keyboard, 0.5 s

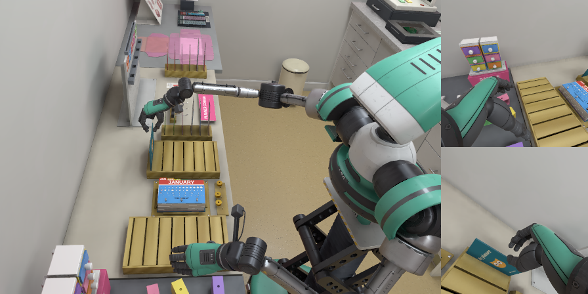R -198 858 1073, -14 99 -1, -99 -14 -8, 13, tips 15 32 124, 24 61 125, 6 61 125, -10 40 66, -21 39 60. L 6 830 526, -10 83 55, 99 1 16, 96, tips 15 12 123, 21 -106 124, 4 -106 125, -13 -107 122, -28 -104 102. Base. Camera 1001, 6 65 75, 100 -9 0

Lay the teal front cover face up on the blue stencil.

R> f38 w1 x8 thumb 0 6 0 index 0 -4 0 middle 0 -5 0
